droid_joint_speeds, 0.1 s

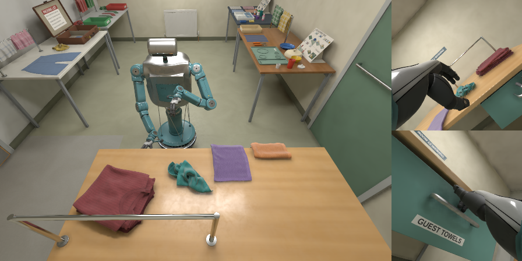R joints 32 4 -37 54 -110 -49 138, 663 -153 683, 88 -7 -46, 45 -19 88, 0, tips 65 96 80, 23 80 105, 4 84 111. L joints 52 26 -70 143 -30 -97 61, 484 63 937, 71 -6 -71, -70 6 -71, 54, tips 15 -12 125, 21 -81 125, 4 -82 125. Torso joints 195. Base. Camera 1473 217 1793, -70 1 -72, 2 100 -1

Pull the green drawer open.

[0.05, -0.03, -0.05, -0.16, -0.04, -0.06, 0.12, 1.00, 0.000, 0.000, 0.000, 0.000, 0.000, 0.000, 0.000, 0.000, 0.000, 0.00, 0.00, 0.00, 0.00, 0.00, 0.00, 0.00, 0.43, 0.000, 0.000, 0.000, 0.000, 0.000, 0.000, 0.000, 0.000, 0.000, 0.000, 0.000, 0.000, 0.00]
